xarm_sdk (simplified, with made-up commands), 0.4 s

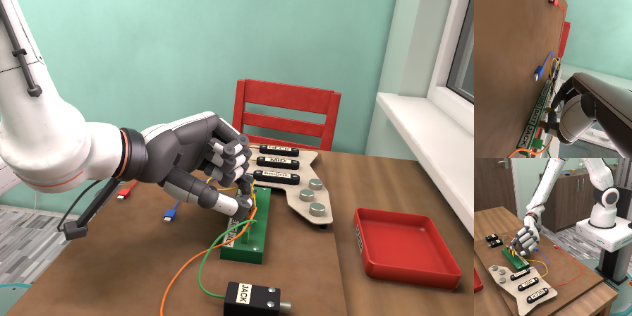R 658 -7 822, 90 7 -42, -4 100 7, 0, tips 24 51 154, 26 80 157, 9 64 89, -15 61 80, -31 60 72. Base. Camera 691 -515 1106, -12 91 -40, 99 15 6
arm.set_servo_cartesian([658.0, -7.0, 821.9, 170.0, 64.7, 173.3])
arm.set_gripper_position(0)
arm.move_thumb(24.2, 50.8, 154.2)
arm.move_index(26.4, 80.2, 157.0)
arm.move_middle(9.4, 64.0, 88.8)
arm.move_ring(-14.8, 61.4, 79.7)
arm.move_little(-31.4, 59.7, 72.5)
base.move(0.0, 0.0, 0.0)

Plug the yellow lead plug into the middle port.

arm.set_servo_cartesian([657.0, -8.3, 821.4, 173.3, 63.1, 174.9])
arm.move_thumb(25.9, 59.5, 150.7)
arm.move_index(27.8, 71.2, 152.5)
arm.move_middle(9.5, 64.0, 88.7)
arm.move_ring(-15.1, 61.9, 79.5)
arm.move_little(-30.8, 59.7, 72.5)
base.move(0.1, 0.0, 0.0)
